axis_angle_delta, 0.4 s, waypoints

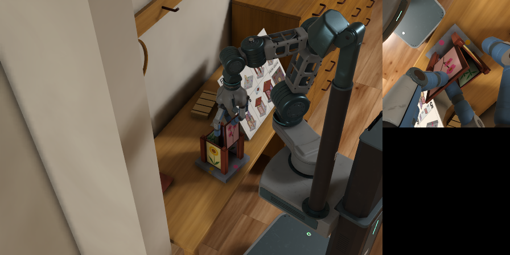R 332 112 1063, 0 0 -100, 100 0 0, 0, tips 0 -9 157, 79 0 157, 0 9 158, -79 0 157. Base. Camera -423 1075 2224, 51 -51 -70, -74 -67 -6

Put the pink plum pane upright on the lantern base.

position: -0.5 0.0 -6.2; thumb: 0.0 0.8 -0.5; index: 0.0 0.0 0.0; middle: 0.0 -1.2 -0.7; ring: -0.1 0.0 0.0
base: 0.0 0.0 0.0
